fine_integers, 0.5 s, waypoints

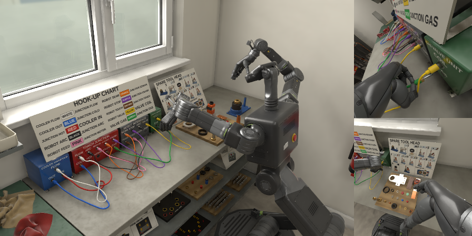R 396 -282 332, -27 55 -79, 94 -3 -34, 96, tips 15 -12 123, 21 106 124, 4 106 125, -13 107 122, -28 104 102. L 631 152 35, 16 0 -99, -1 -100 -1, 0, tips 18 -38 106, 19 -53 109, 7 -45 62, -10 -43 56, -22 -42 51. Base. Camera -438 1335 974, 56 -68 -47, -76 -64 2
39554,-28165,33162,-18775,-16413,-2217,9600,1497,-1207,12305,2110,10566,12423,396,10633,12532,-1254,10669,12162,-2815,10436,10222,63143,15234,3542,-31253,237,-2503,0,1787,-3829,10634,1869,-5334,10928,685,-4516,6228,-996,-4302,5554,-2236,-4189,5074,0,0,0

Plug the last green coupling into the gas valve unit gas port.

39578,-28182,33129,-18770,-16409,-2213,9600,1492,-1200,12307,2112,10562,12425,393,10631,12533,-1256,10666,12164,-2816,10434,10224,63537,13731,2620,-31308,480,-2508,0,2207,-6310,8749,2542,-2847,8748,685,-4519,6220,-1023,-4238,5579,-2208,-4189,5074,22,0,-5
